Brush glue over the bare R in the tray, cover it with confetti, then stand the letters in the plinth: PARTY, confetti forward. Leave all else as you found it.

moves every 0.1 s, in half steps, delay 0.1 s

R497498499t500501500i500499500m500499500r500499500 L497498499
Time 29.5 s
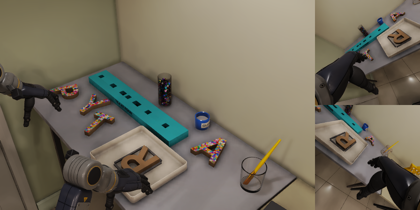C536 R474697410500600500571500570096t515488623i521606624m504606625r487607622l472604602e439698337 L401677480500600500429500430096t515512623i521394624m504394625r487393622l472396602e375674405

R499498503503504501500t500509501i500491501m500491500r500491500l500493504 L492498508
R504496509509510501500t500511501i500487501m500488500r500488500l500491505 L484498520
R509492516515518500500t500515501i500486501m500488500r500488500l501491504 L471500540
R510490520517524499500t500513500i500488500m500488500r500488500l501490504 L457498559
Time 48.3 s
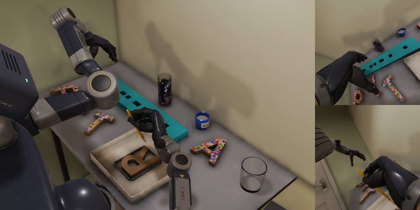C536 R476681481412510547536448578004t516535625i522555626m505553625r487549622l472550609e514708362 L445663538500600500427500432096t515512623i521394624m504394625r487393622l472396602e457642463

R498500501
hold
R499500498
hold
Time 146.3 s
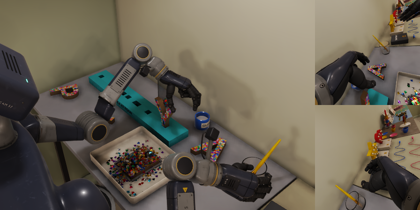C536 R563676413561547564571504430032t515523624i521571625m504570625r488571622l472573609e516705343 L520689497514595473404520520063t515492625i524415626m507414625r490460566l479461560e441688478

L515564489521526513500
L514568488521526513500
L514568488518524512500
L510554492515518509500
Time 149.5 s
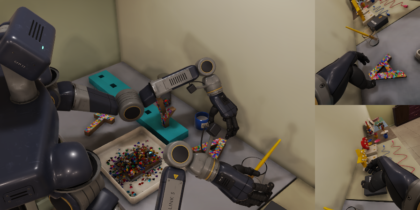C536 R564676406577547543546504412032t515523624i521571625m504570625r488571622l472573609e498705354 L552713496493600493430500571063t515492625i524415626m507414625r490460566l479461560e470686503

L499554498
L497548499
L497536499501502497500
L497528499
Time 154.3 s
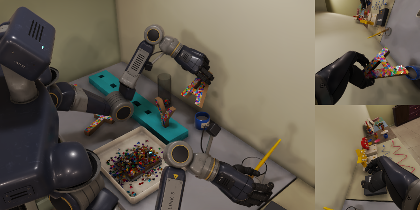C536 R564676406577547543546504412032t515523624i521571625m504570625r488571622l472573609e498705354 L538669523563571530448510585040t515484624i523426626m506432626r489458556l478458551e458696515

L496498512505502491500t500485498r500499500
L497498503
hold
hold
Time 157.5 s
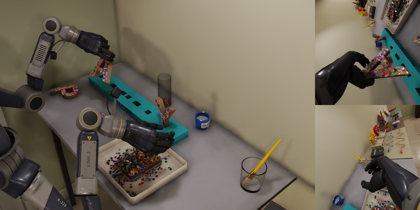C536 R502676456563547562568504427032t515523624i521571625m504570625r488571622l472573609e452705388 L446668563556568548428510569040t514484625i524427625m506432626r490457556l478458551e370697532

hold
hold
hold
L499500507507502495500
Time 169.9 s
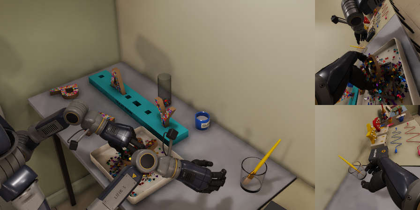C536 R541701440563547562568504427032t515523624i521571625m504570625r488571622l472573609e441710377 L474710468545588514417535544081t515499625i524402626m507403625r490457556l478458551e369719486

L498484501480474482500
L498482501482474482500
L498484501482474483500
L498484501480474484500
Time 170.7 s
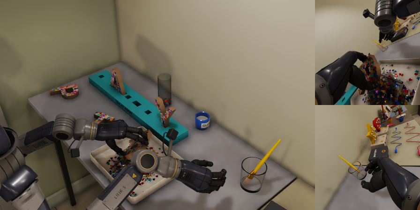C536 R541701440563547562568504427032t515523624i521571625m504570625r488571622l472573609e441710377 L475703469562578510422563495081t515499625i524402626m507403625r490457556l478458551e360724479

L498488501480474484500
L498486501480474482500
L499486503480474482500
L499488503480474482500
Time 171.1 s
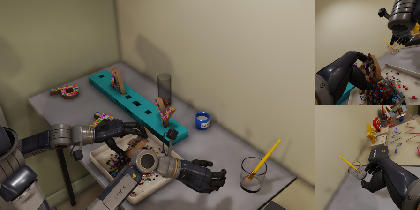C536 R541701440563547562568504427032t515523624i521571625m504570625r488571622l472573609e441710377 L476700469569571512434569471081t515499625i524402626m507403625r490457556l478458551e359724475

L498488501480472482500
L498488501480472482500
L496488502480474484500
L497490503479474485500
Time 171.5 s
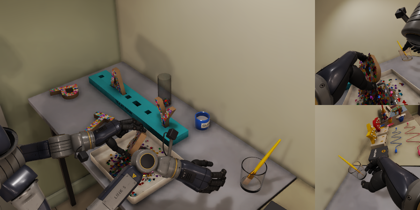C536 R541701440563547562568504427032t515523624i521571625m504570625r488571622l472573609e441710377 L476698469575564516451570448081t515499625i524402626m507403625r490457556l478458551e360723471

L497492503478474483500
L496494502480474482500
L496494502480474482500
L498494501480474484500
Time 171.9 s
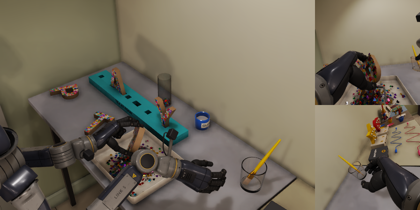C536 R541701440563547562568504427032t515523624i521571625m504570625r488571622l472573609e441710377 L476696470579557522473565429081t515499625i524402626m507403625r490457556l478458551e363721468

L498492505480474484500
L495488519480474484500
L491482541480476489500
L489476567479476491500e514488492
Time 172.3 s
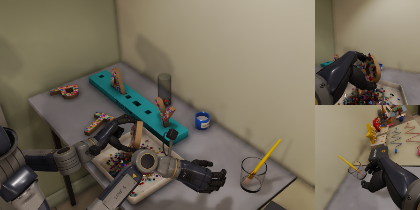C536 R541701440563547562568504427032t515523624i521571625m504570625r488571622l472573609e441710377 L476694475580552529495555417081t515499625i524402626m507403625r490457556l478458551e367717464

L485472590479476491500
L483474600479476491500
L483478605479476491500
L485482604479476491500
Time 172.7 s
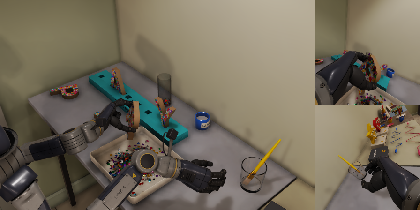C536 R541701440563547562568504427032t515523624i521571625m504570625r488571622l472573609e441710377 L473689496578552536514541410081t515499625i524402626m507403625r490457556l478458551e371715466

L485486604479474491500
L483490605479474491500
L485492604477476492500
L483494606477476492500
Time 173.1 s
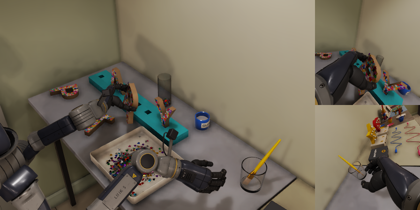C536 R541701440563547562568504427032t515523624i521571625m504570625r488571622l472573609e441710377 L469687520574554541534523409081t515499625i524402626m507403625r490457556l478458551e377712469

L483498606479474491500e535474516
L483502605479474491500
L484506602479476491500
L485510599479478491500
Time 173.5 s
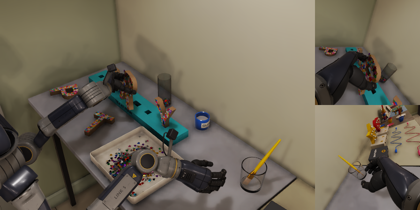C536 R541701440563547562568504427032t515523624i521571625m504570625r488571622l472573609e441711377 L466688544569557546552506415081t515499625i524402626m507403625r490457556l478458551e385706474

L485514590482478492500
L487512568487484495500
L492508542492490497500
L493502520
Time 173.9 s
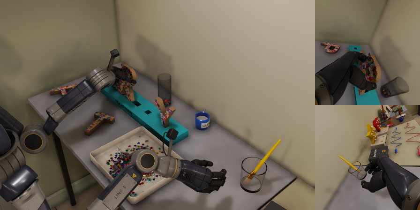C536 R541701440563547562568504427032t515523624i521571625m504570625r488571622l472573609e441711377 L464691559565559548562494422081t515499625i524402626m507403625r490457556l478458551e389701480

L495500504498498501500
hold
hold
L507510506502500495500
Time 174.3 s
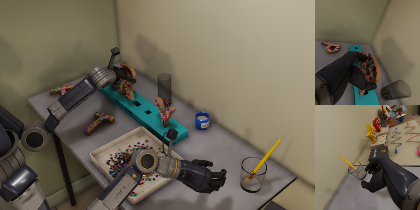C536 R541701440563547562568504427032t515523624i521571625m504570625r488571622l472573609e441711377 L464691560565559548563494422081t515499625i524402626m507403625r490457556l478458551e390700481

L515520511505500491500
L516526513506500493500
L514526512506500493500
L507522506
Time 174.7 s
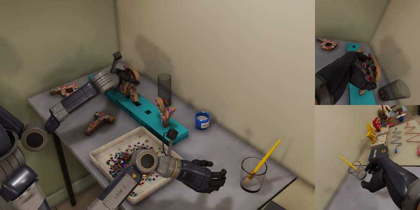C536 R541701440563547562568504427032t515523624i521571625m504570625r488571622l472573609e441711377 L468696563568554550562494422081t515499625i524402626m507403625r490457556l478458551e388702483

L501518502
L497512503
L496508506
L495504504501500497500
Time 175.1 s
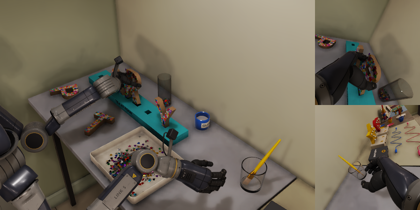C536 R541701440563547562568504427032t515523624i521571625m504570625r488571622l472573609e441711377 L468699564568553550562494422081t515499625i524402626m507403625r490457556l478458551e387703483

L496502500505500496500
L492504492514500492500
L488506486519500488500
L486508482518500486500
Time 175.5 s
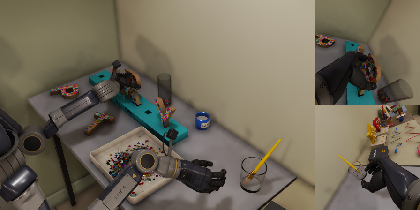C536 R541701440563547562568504427032t515523624i521571625m504570625r488571622l472573609e441711377 L467700562571545555562497422081t515499625i524402626m506403625r490457556l478458551e383708482

L489508485517500489500
L493512488512498493500
L492514492507498495500
L494516496
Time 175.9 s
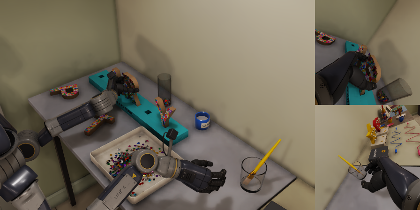C536 R541701440563547562568504427032t515523624i521571625m504570625r488571622l472573609e441711377 L466703560573535559563500422081t515499625i524402626m506403625r490457556l478458551e378713482

L497516499
L497512499
hold
hold
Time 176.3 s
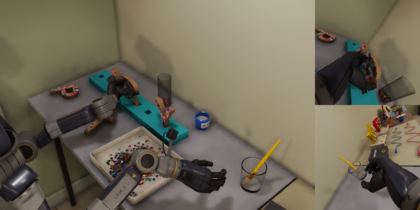C536 R541701440563547562568504427032t515523624i521571625m504570625r488571622l472573609e441711377 L466705559573535559563500422081t515498625i524402626m507403625r490457556l478458551e377714482

Lt501488501i500504501m500507500
Lt500496500i500501500m500502500
Lt500501500i500499500m500499500
Lt500502500i500498500m500498500
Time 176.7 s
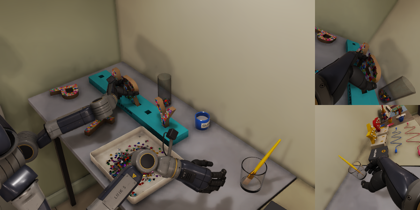C536 R541701440563547562568504427032t515523624i521571625m504570625r488571622l472573609e441711377 L466705559573535559563500422083t515499624i524401626m507401625r490457556l478458551e377714482

Lt500503500m500497500
Lt500504500i500497500m500496500
Lt500510499i500495499m500493500r500501502l501502502
Lm500497500r500502506l500501503
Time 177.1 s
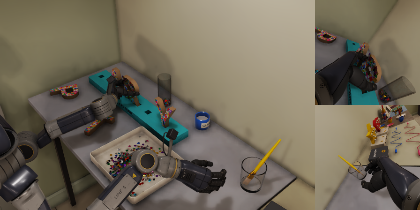C536 R541701440563547562568504427032t515523624i521571625m504570625r488571622l472573609e441711377 L466705559573535559563500422094t515505624i524396625m507397625r490458556l478458552e377714482

Lr500501505l501502505
Lr500501503l500501503
L496498500i500501500r500500502
L485494491r500500502l500500502
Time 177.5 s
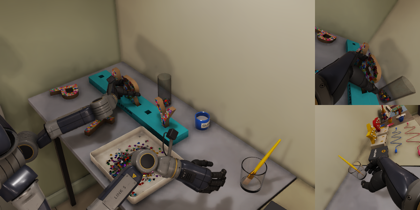C536 R541701440563547562568504427032t515523624i521571625m504570625r488571622l472573609e441711377 L466705559573535559563500422096t515511623i524396625m507396625r490459562l478460556e377714482

L471492482i500499500r500500502e482512483
L451486471499502503500r500500502
L437484468496502506500t500501500i500495498m499498500r500500502l500500502
L434490493492504516500
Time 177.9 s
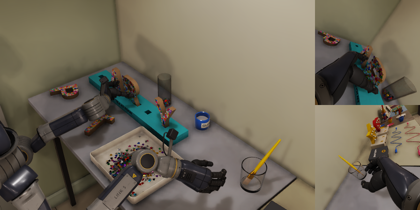C536 R541701440563547562568504427032t515523624i521571625m504570625r488571622l472573609e441710377 L456703554573537558562501422096t515511623i524397625m507395625r490459564l478460558e370718478

L439496521485506526500r500500502
L441500535483506531500r500501501
L442502537483506531500
L442502537483506531500
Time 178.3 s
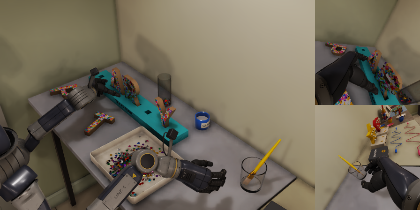C536 R541701440563547562568504427032t515523624i521571625m504570625r488571622l472573609e441710377 L443704559565559548558504418096t515512623i523399626m506394625r490460566l478460559e369719479

L441500535483508531500
L443500534481508532500
L444502536481506534500
L444504536483506533500
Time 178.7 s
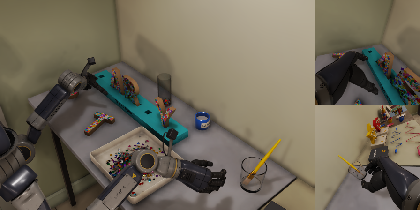C536 R541701440563547562568504427032t515523624i521571625m504570625r488571622l472573609e441710377 L430705567550579535552505415096t515512623i523399626m506394625r490460566l478460559e374716483

L444502536483508531500
L444502536483508531500
L444504536483506531500e526476531
L444504536483506531500e524474531
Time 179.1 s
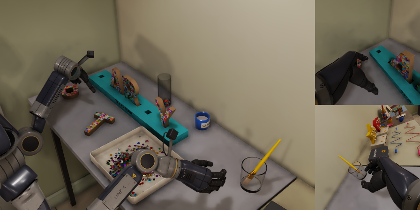C536 R541701440563547562568504427032t515523624i521571625m504570625r488571622l472573609e441710377 L417706574531593521546505411096t515512623i523399626m506394625r490460566l478460559e379712490

L445504536483508531500
L444506536483508531500
L444506536483506533500
L445506536483506533500
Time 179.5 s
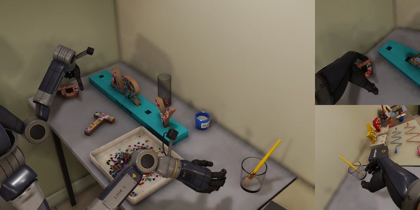C536 R541701440563547562568504427032t515523624i521571625m504570625r488571622l472573609e441710377 L404708582508599507540503408096t515512623i523399626m506394625r490460566l478460559e382707499

L447504533484508530500
L455504527486506523500
L465504521490504517500
L481502512496502510500
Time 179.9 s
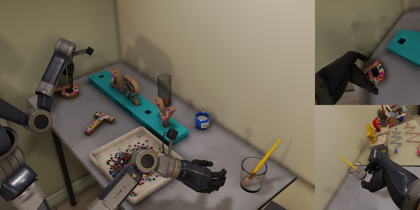C536 R541701440563547562568504427032t515523624i521571625m504570625r488571622l472573609e441710377 L394709587489599496535500406096t515512623i523399626m506394625r490460566l478460559e383703507

hold
L497498499
hold
hold
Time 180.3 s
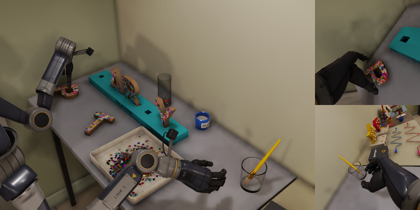C536 R541701440563547562568504427032t515523624i521571625m504570625r488571622l472573609e441710377 L393709588487599495535500406096t515512623i523399626m506394625r490460566l478460559e382703507

hold
L498514501
L496530502
L496544502
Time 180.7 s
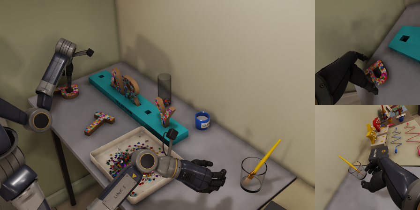C536 R541701440563547562568504427032t515523624i521571625m504570625r488571622l472573609e441710377 L393713588487599495535500406096t515512623i523399626m506394625r490460566l478460559e381705506

L497554499
L497548499
L498538501498502501500
L498530501
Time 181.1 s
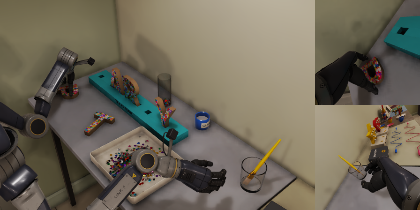C536 R541701440563547562568504427032t515523624i521571625m504570625r488571622l472573609e441710377 L393723588487599495535500406096t515512623i523399626m506394625r490460566l478460559e378709504

L497524499500500500500
L497514499
hold
Li501495498
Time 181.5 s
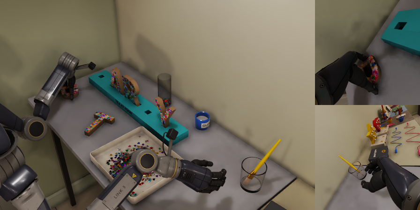C536 R541701440563547562568504427032t515523624i521571625m504570625r488571622l472573609e441710377 L393726588487599495535500406096t515512623i523398626m506394625r490460566l478460559e376711503

Lt500494501i501497499m500504500
Lm500505500
Lt500492501
Lm500505500
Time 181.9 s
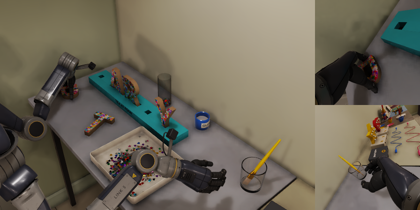C536 R541701440563547562568504427032t515523624i521571625m504570625r488571622l472573609e441710377 L393726588487599495535500406094t515507624i524398626m506398625r490460566l478460559e376711503

Lt500501500m500505500
Lm500505500
Lm500505500
Lm500505500
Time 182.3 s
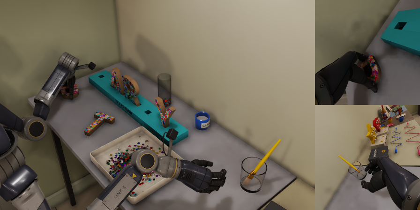C536 R541701440563547562568504427032t515523624i521571625m504570625r488571622l472573609e441710377 L393726588487599495535500406093t515508624i524398625m506403625r490460566l478460559e377711503

Li500499500m501500500
Lt500494502i500501500m500502500
Lt500488503i500504501m500504500r500500497l501500498
Lt500485503i499506502m500507500
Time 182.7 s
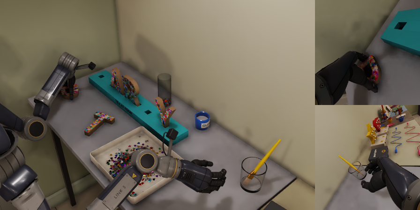C536 R541701440563547562568504427032t515523624i521571625m504570625r488571622l472573609e441710377 L393726588487599495535500406088t515505625i524399626m506404625r490460565l478460559e376711503

Lt500489502m500508500l501499497
Lt500490501i500505501m500511500r500500497
Li500505501l500500498
Lm500510500r500500497l500500498
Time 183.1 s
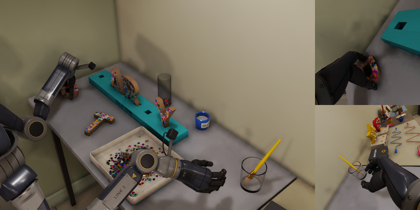C536 R541701440563547562568504427032t515523624i521571625m504570625r488571622l472573609e441710377 L393726588487599495535500406083t515502625i524403627m506405625r491460561l479460556e376711503

Lt499490501r500500497l500500498
L498496501
L498484501r500499497l500499498
L500468500501498497500
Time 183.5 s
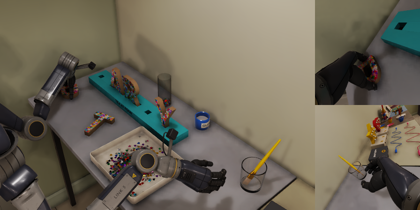C536 R541701440563547562568504427032t515523624i521571625m504570625r488571622l472573609e441710377 L393725588487599495535500406083t515502625i524403627m506406626r491460559l479459553e377710504

L506458504504496490500
L512454508508494482500r499499499l500499498
L517460510512492476500
L522470512514492470500e512492493
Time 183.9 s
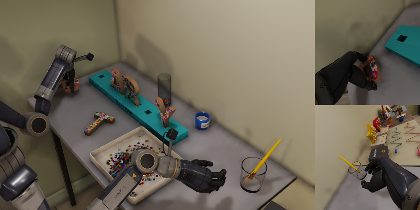C536 R541701440563547562568504427032t515523624i521571625m504570625r488571622l472573609e441710377 L396716590500600500539501408083t515502625i524403627m506406626r490459557l478458551e380707505

L523474514515492468500r500498499
L523474514515490468500
L522474512515490468500
L524476512515490468500
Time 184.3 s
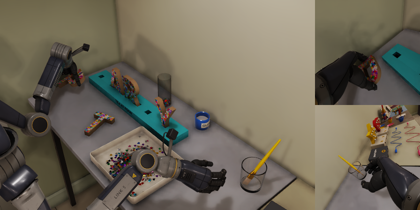C536 R541701440563547562568504427032t515523624i521571625m504570625r488571622l472573609e441710377 L403710593523596512545501411083t515502625i524403627m506406626r490457556l478458551e381707503

L523476514513490469500
L523476514513492469500
L525476513515492468500
L524478512515490468500
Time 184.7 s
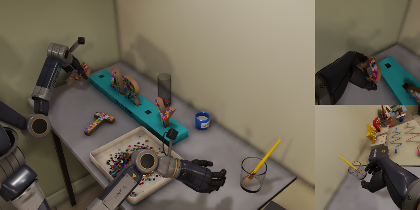C536 R541701440563547562568504427032t515523624i521571625m504570625r488571622l472573609e441710377 L410705597544586525551498414083t515502625i524403627m506406626r490457556l478458551e381707501

L524478512515490468500
L523478514515490468500
L523478514515492468500
L525478513515492468500
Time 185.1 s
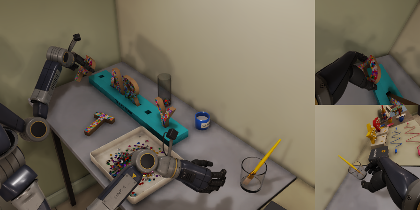C536 R541701440563547562568504427032t515523624i521571625m504570625r488571622l472573609e441710377 L417699600561570537556494418083t515502625i524403627m506406626r490457556l478458551e381709498

L525478513515490468500
L527478513513490469500
L527478513513490469500
L525480513513492469500
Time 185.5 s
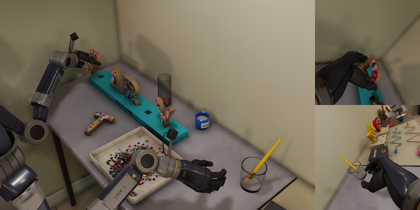C536 R541701440563547562568504427032t515523624i521571625m504570625r488571622l472573609e441710377 L424693604573549549561489421083t515502625i524403627m506406626r490457556l478458551e380710496

L520484511513492473500
L515486509509494479500
L508492503504498490500
hold
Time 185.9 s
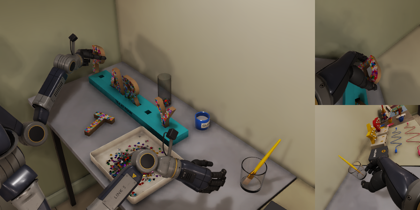C536 R541701440563547562568504427032t515523624i521571625m504570625r488571622l472573609e441710377 L428690606577534554562484423083t515502625i524403627m506406626r490457556l478458551e380710495

hold
hold
L505510507502496499500
L512520514503494501500
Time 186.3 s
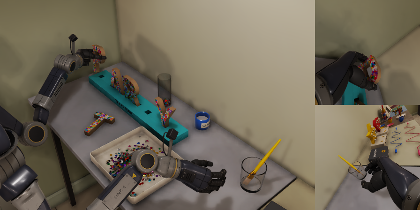C536 R541701440563547562568504427032t515523624i521571625m504570625r488571622l472573609e441710377 L428691607576533556563485423083t515502625i524403627m506406626r490457556l478458551e380710495

L515524515501496502500
L514526514501496502500
L508524510
L502518504500498500500
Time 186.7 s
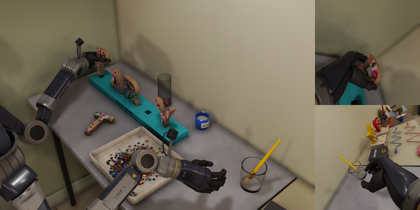C536 R541701440563547562568504427032t515523624i521571625m504570625r488571622l472573609e441710377 L432697610574534558565487425083t515502625i524403627m506406626r490457556l478458551e380710496

L497514503
L497510503
L498506505
L498502505504500498500
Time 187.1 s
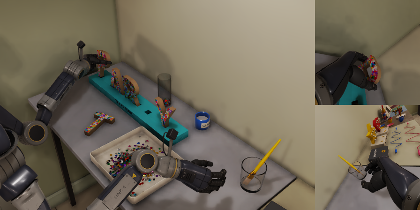C536 R541701440563547562568504427032t515523624i521571625m504570625r488571622l472573609e441710377 L432700611574534558565486425083t515502625i524403627m506406626r490457556l478458551e380710496

L495502498511500495500
L493506488517498495500
L492508482522498495500
L492510480522498495500
